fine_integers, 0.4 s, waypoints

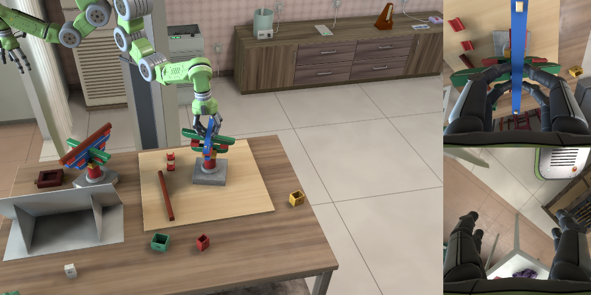R 299 -436 1016, 0 0 -100, 0 100 0, 126, tips 18 -74 147, 18 74 147, -18 74 147, -18 -74 147. L 150 602 1009, -1 12 -99, -53 84 11, 13, tips 18 14 146, 18 -15 146, -18 -15 146, -18 14 146. Base. Camera 1084 1368 1937, -61 -46 -64, -60 80 0
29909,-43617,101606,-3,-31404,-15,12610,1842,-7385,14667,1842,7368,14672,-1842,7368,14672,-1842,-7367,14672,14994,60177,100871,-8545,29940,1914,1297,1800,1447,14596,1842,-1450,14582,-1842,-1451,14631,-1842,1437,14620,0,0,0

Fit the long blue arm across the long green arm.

29918,-43563,101627,-3,-31405,-5,12610,1842,-7381,14668,1842,7362,14674,-1842,7362,14674,-1842,-7362,14674,13833,59565,101254,-8517,29926,164,0,1800,-119,13835,1842,889,13406,-1842,998,13426,-1842,-1007,13430,2,-4,-2
